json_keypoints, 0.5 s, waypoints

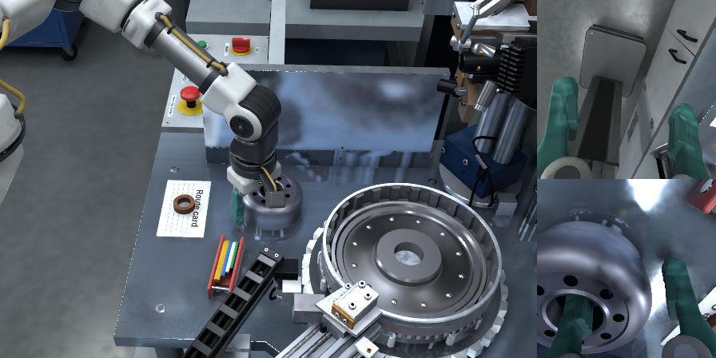R 243 -488 27, 0 0 -100, -64 77 0, 54. L 403 -6 274, 0 0 -100, 0 -100 0, 72. Camera -452 -528 785, 71 2 -71, 3 -100 1
{"right": {"points": [243.0, -487.9, 147.2, 266.6, -516.7, 27.2, 218.8, -459.6, 27.2]}, "left": {"points": [403.0, -6.4, 394.1, 402.7, -52.2, 274.0, 402.8, 39.8, 274.2]}}

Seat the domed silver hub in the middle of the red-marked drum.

{"right": {"points": [242.3, -488.2, 147.3, 255.7, -503.7, 27.3, 229.7, -472.7, 27.2]}, "left": {"points": [402.9, -6.5, 394.0, 402.7, -52.4, 274.0, 402.8, 39.6, 274.1]}}
